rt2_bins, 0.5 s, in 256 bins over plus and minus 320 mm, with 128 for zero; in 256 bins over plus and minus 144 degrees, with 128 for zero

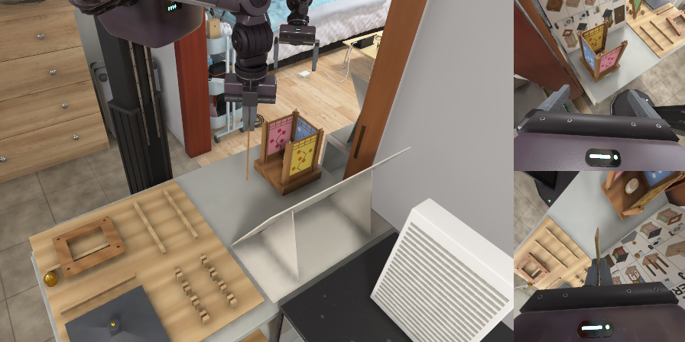R 473 -199 300, 0 -1 -100, 88 48 0, 3. L 410 200 267, 29 -58 -76, -90 -44 0, 110. Base. Camera 826 -838 814, -34 66 -67, 87 49 4

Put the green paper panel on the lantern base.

0 130 176 145 128 128 151 255 128 128 128 128 128 128 0 128 128 128
